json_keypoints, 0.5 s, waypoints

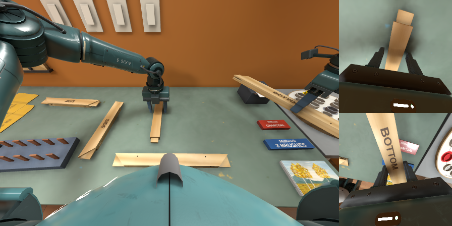R 380 -432 959, 1 -1 -100, 49 -87 1, 42. L 496 55 823, -1 -1 -100, -2 -100 1, 59. Base. Head 0 47. Camera 109 0 1217, 68 0 -73, 0 -100 0
{"right": {"points": [379.2, -431.2, 1079.1, 364.8, -405.0, 958.8, 395.2, -458.6, 959.3]}, "left": {"points": [496.8, 56.3, 943.1, 495.4, 15.6, 823.4, 497.0, 95.0, 822.8]}, "base": [0.0, 0.0, 0.000], "head": [0.000, 0.822]}

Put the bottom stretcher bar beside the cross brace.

{"right": {"points": [378.9, -431.2, 1079.6, 367.2, -409.3, 959.4, 392.8, -454.2, 959.8]}, "left": {"points": [486.9, 56.1, 975.1, 482.7, 15.7, 855.4, 489.5, 94.8, 854.8]}, "base": [0.0, 0.1, 0.000]}
